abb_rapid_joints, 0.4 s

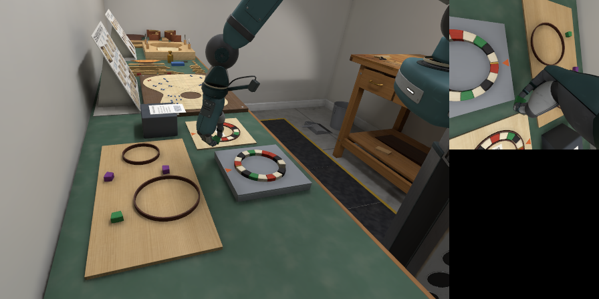R joints -18 55 90 27 -58, 578 143 73, -4 -55 -84, 28 80 -53, 6, tips 14 31 124, 16 59 125, 7 44 64. Torso joints 778. Base. Camera 376 767 429, 23 -83 -51, -95 -31 6
MoveAbsJ [-17.6,54.9,90.0,26.8,-57.9], vmax, fine, tool0;
g_MoveTo 6.2;
Set_thumb [14.4,30.6,124.5];
Set_index [15.7,59.1,125.2];
Set_middle [6.5,44.5,64.4];
Set_torso [777.6];
Set_base [0.0,0.0,0.0];

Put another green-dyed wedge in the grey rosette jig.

MoveAbsJ [-22.3,53.7,94.6,40.6,-95.9], vmax, fine, tool0;
g_MoveTo 0.0;
Set_thumb [16.4,37.6,122.5];
Set_index [16.7,52.4,123.3];
Set_middle [6.4,44.5,64.2];
Set_base [0.1,0.0,0.0];
